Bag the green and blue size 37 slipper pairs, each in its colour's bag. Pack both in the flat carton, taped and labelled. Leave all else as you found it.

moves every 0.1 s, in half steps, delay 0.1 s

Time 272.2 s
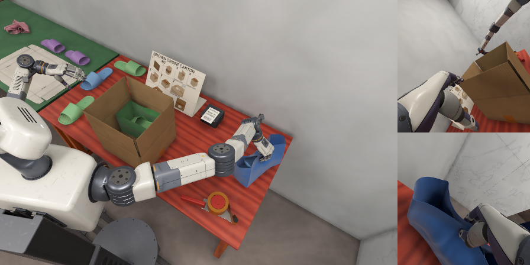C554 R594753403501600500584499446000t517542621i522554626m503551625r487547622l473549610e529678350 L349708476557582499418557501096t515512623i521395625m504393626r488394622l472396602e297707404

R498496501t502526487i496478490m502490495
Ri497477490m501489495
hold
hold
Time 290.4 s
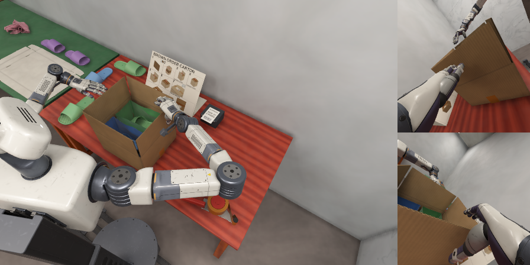C554 R464716437466582547452442566096t515488623i521605625m504606626r487606622l472603603e533675330 L361739480539592492410540518030t556396575i527357597m504347602r482354596l460379588e313707412

hold
hold
Lr500499499
Lr500499498l500498497
hold
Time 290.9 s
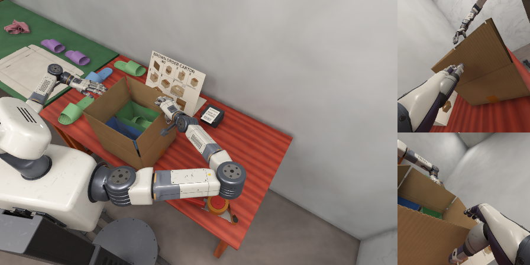C554 R464716437466582547452442566096t515488623i521605625m504606626r487606622l472603603e533675330 L361739480539592492410540518030t556396575i527357597m504347602r482354597l460379588e313707412

hold
Lr500499498
hold
hold
Lr500498497
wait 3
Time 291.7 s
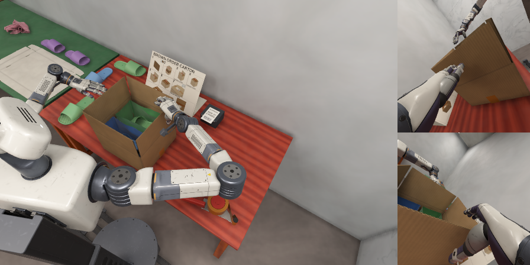C554 R464716437466582547452442566096t515488623i521605625m504606626r487606622l472603603e533675330 L361739480539592492410540518030t556396575i527357597m504347602r483358601l461379587e313707412

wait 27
R501500502500498500500 L500500500501500502500
R498500504 L504502499
R483500514 L520502490l499497497
R466498524 L537500479
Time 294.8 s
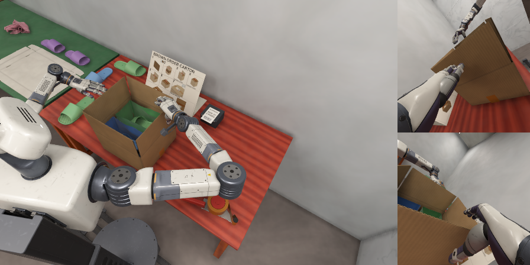C554 R464716437466582546451442566096t515488623i521605625m504606626r487606622l472603603e533676331 L361739479538592493410539518030t556396575i527357597m504347602r483358601l460378587e313708411

R460498527 L541498475498500501500
R465498523 L534498478500500503500
R471498515 L528498483501500504500l500501501
R476500511 L522498485502500506500m500499500
